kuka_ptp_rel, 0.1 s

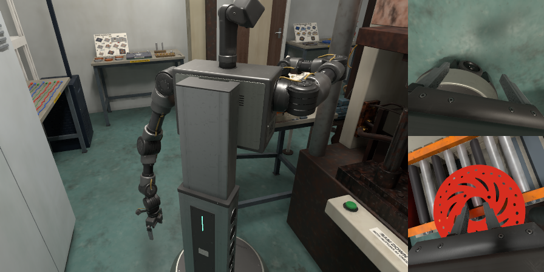R joints 94 17 -98 92 -59 -14 -54, 630 -40 981, 40 30 -87, 59 -81 -1, 32. L joints 1 29 -122 44 15 -18 -145, -22 384 389, 0 0 -100, 98 18 0, 110. Torso joints 753. Base. Camera -808 -339 1549, 78 40 -48, 44 -90 -2

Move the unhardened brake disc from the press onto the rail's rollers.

R: PTP_REL {A1 -0.29, A2 -3.47, A3 -0.11, A4 -4.92, A5 0.42, A6 0.96, A7 -1.13}
R: GRIP(44.8)
L: PTP_REL {A1 0.01, A2 0.03, A3 0.00, A4 0.12, A5 0.02, A6 -0.11, A7 -0.03}
